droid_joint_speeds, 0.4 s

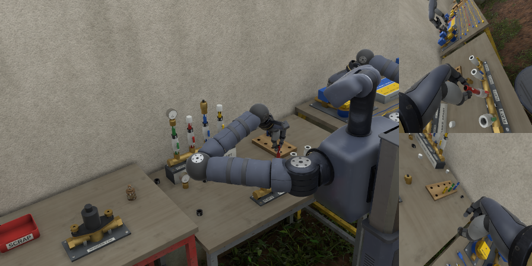R joints 93 81 -73 103 100 -73 -7, 499 -389 254, 0 1 -100, 87 49 0, 17, tips 15 25 125, 15 70 125, 7 43 74, -10 41 66, -22 39 60. L joints 88 45 -72 128 93 -67 9, 386 44 215, 1 -1 -100, -27 96 -1, 3, tips 15 -34 124, 16 -59 125, 7 -45 63, -10 -43 56, -22 -42 51. Torso joints 593. Base. Camera -756 1034 1173, 75 -42 -50, -53 -85 -8

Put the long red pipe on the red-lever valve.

[0.00, 0.00, 0.00, 0.00, 0.00, 0.00, 0.00, 0.82, 0.000, 0.000, 0.000, 0.000, 0.000, 0.000, 0.000, 0.000, 0.000, 0.000, 0.000, 0.000, 0.000, 0.000, 0.000, -0.03, 0.01, -0.02, 0.02, -0.04, 0.02, 0.00, 0.96, -0.004, 0.034, 0.009, -0.005, -0.032, 0.008, 0.000, 0.000, 0.000, 0.000, 0.000, 0.000, 0.000, 0.000, 0.000, 0.000, 0.000, 0.000, 0.000]
